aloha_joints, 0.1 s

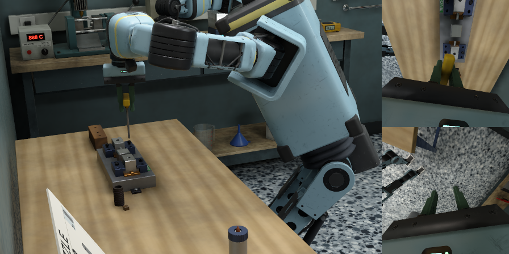R joints 136 55 -102 117 -77 90 -5, 442 -257 165, 0 -1 -100, 91 -42 0, 39. L joints 144 62 -110 120 -77 88 165, 426 295 162, 0 0 -100, 94 33 0, 17. Torso joints 416. Base. Camera -73 1671 587, 21 -92 -32, -98 -21 -4
[2.508, 1.078, -1.925, 2.090, -1.337, 1.528, 2.878, 0.16, 2.375, 0.962, -1.772, 2.036, -1.351, 1.570, -0.082, 0.35, 0.416, 0.000, 0.000, 0.000]

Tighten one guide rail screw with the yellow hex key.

[2.508, 1.077, -1.924, 2.088, -1.337, 1.528, 2.875, 0.00, 2.376, 0.962, -1.772, 2.037, -1.351, 1.570, -0.081, 0.35, 0.416, 0.000, 0.000, 0.000]
